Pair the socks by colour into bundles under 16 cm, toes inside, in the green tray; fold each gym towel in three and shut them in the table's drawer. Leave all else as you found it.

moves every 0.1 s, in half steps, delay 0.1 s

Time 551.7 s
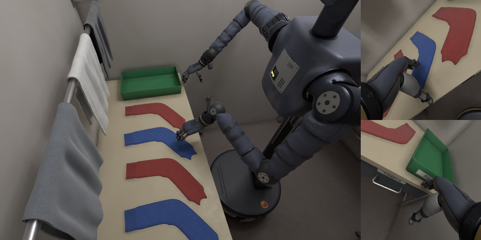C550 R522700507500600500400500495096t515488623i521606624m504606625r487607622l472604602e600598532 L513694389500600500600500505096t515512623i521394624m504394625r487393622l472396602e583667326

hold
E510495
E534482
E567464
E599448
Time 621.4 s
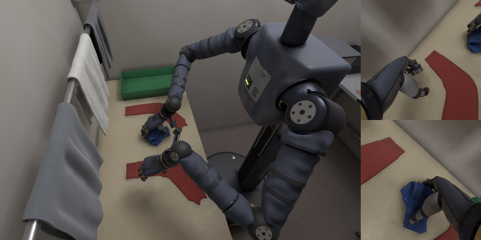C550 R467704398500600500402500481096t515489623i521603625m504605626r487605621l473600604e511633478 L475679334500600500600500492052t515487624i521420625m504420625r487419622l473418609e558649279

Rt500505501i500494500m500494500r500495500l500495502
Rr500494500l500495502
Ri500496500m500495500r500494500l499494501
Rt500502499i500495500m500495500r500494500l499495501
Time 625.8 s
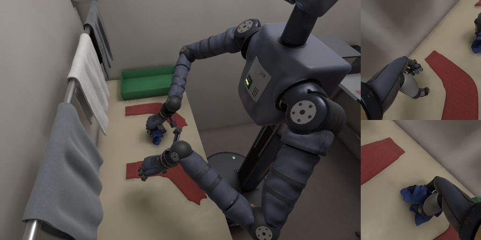C550 R467703398500600500402500481014t515523624i521552625m506551627r487549623l472587610e511633478 L475679334500600500600500492052t515487624i521420625m504420625r487419622l473418609e558649279

Rt504541484i497479490
hold
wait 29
R502498501
R502488501
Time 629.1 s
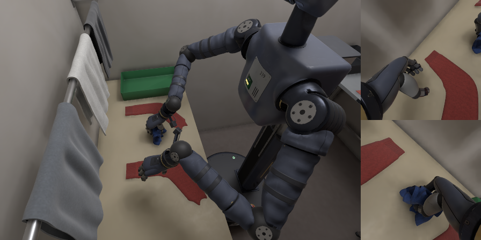C550 R467703398500600500402500481013t515523625i522551626m506551627r487549623l472588610e511633478 L475679334500600500600500492052t515487624i521420625m504420625r487419622l473418609e558649279

R499474502i497479490
R497460503e491478510
R496450507e490472514
R495444511e493472517
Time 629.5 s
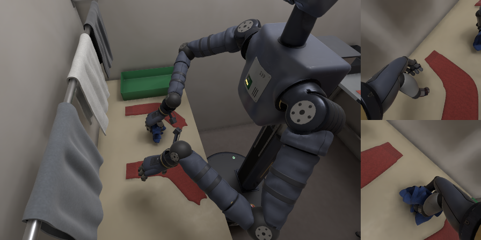C550 R467696398500600500402500481013t515523625i521551626m506551627r487549623l472588610e510631480 L475679334500600500600500492052t515487624i521420625m504420625r487419622l473418609e558649279

R492444512e495470517
R491446518
R490450526
R489454532
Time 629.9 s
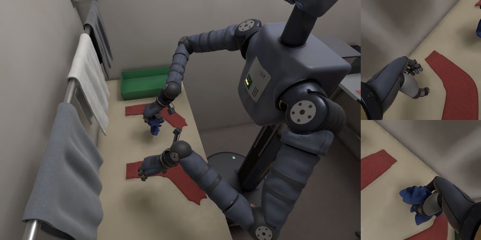C550 R466684402500600500402500481013t515523625i521551626m506551627r487549623l472588610e509624484 L475679333500600500600500492052t515487624i521420625m504420625r487419622l473418609e558649279

R485458537
R484462539
R485468537
R486474533
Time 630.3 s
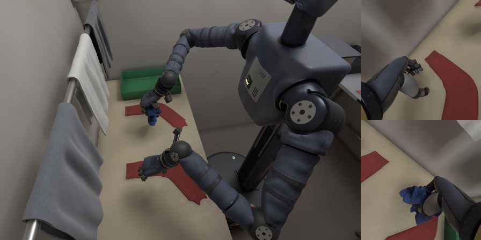C550 R462675410500600500402500481013t515523625i521551626m506551627r487549623l472588610e511618491 L475679334500600500600500492052t515487624i521420625m504420625r487419622l473418609e558649279

R489482524
R494490515
hold
hold
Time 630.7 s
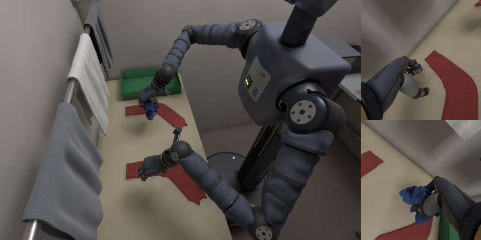C550 R460672415500600500402500481013t515523625i521551626m506551627r487549623l472588610e513615495 L475679334500600500600500492052t515487624i521420625m504420625r487419622l473418609e558649279

R500500500
hold
R499500502
R498500508
R495498517
R490498535e515486521
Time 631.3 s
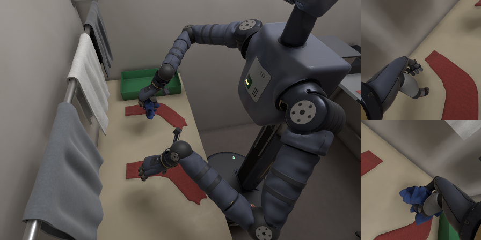C550 R460672416500600500402500481013t515523625i521551626m506551627r487549623l472588610e514615495 L475679333500600500600500492052t515487624i521420625m504420625r487419622l473418609e558649279

R483498551e521480529
R477498564500502500500e528480533
R476496570e532480534
R475496572500502500500e532482532
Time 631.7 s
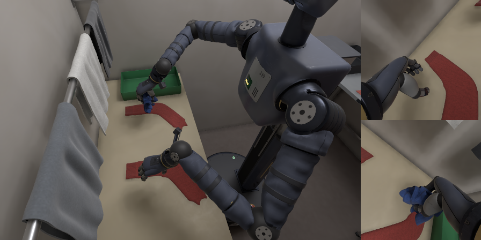C550 R456671428500600500402500482013t515523625i521551626m506551627r487549623l472588610e518611501 L474679334500600500600500492052t515487624i521420625m504420625r487419622l473418609e558649279

R474498574e531482530
R475498572500502500500
R473498571
R473498573500502500500
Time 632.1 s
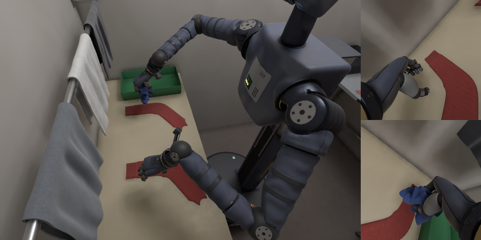C550 R450671444500600500401500483013t515523625i521551626m506551627r487549623l472588610e525607508 L475679334500600500600500492052t515487624i521420625m504420625r487419622l473418609e558649279

R474498574500504500500
R475498572
R473498571502502501500
R471500571501502502500
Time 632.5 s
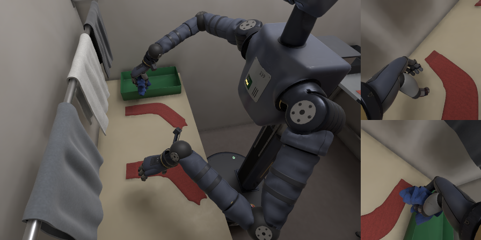C550 R444671460500600500401500485013t514523625i521551626m506551627r487549623l472588610e530605512 L475679334500600500600500492052t515487624i521420625m504420625r487419622l473418609e558649279

R473500571499504502500
R473500573
R471498573500502500500e501488502
R471500571
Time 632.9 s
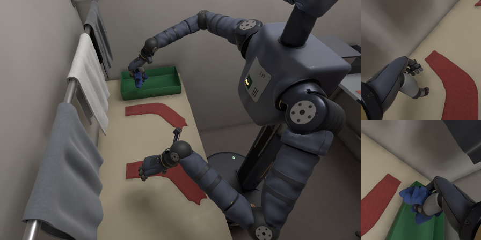C550 R438671476500600500401500487013t514523624i521551626m506551627r487549623l472588610e532604513 L475679334500600500600500492052t515487624i521420625m504420625r487419622l473418609e558649279

R472504569502504501500
R473520563
R475538557500502500500
R483556545500502500500
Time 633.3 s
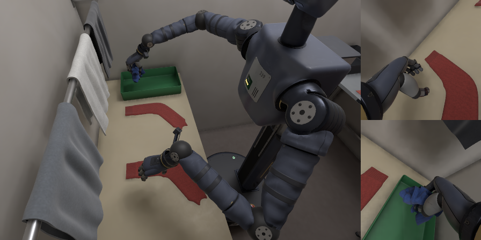C550 R431674491500600500401500488013t514523624i521551626m506551627r487549623l472588610e531603512 L475679334500600500600500492052t515487624i521420625m504420625r487419622l473418609e558649279

R488566528
R494572513502502501500i498479490
R499574504
R500568500
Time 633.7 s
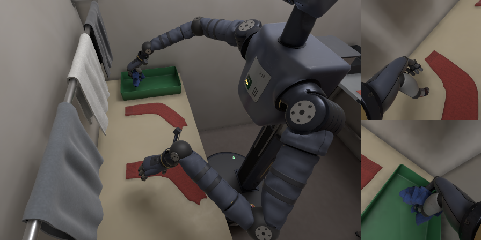C550 R429689497500600500401500489013t514523624i521551626m506551627r487549623l472588610e527610508 L475679334500600500600500492052t515487624i521420625m504420625r487419622l473418609e558649279

R501558498
R500540500
R502524501
hold
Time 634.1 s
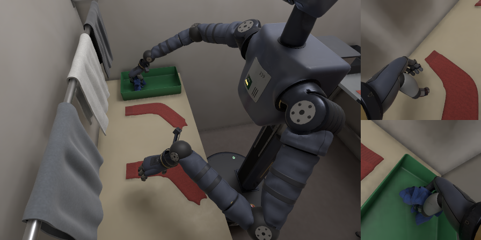C550 R429700497500600500401500490013t514523624i521551626m506551627r487549623l472588610e524616504 L474679334500600500600500492052t515487624i521420625m504420625r487419622l473418609e558649279

hold
R500502500r502493497
hold
Rl500501500
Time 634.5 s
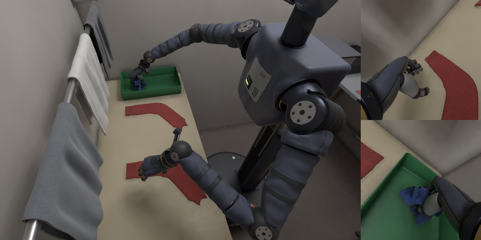C550 R429701497500600501401500489013t514523625i521551626m506551627r487548622l472588610e524617504 L475679334500600500600500492052t515487624i521420625m504420625r487419622l473418609e558649279

Rt504533490i499488495m498492496r500503500l500503499
Rt502506500i501515502m497518501r497525504l500506498
Rt501480501i500538502m498543500r498543501l501506498
Rt501472500i499540499m500543497r500542498l501505498
Rt501469497i498532496m501529496r501521497l501504498
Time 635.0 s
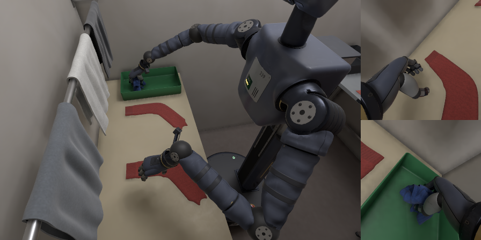C550 R429701497500600501401500490035t515520626i522569628m504571629r485572626l472593608e524617504 L475679334500600500600500492052t515487624i521420625m504420625r487419622l473418609e558649279

R500498500t500486498i500515497m500510498r502506498l500504498
Rt500497500i501505499r501505499l499504498
Ri501500500r501505499
Rt500502500m500499500r500504499
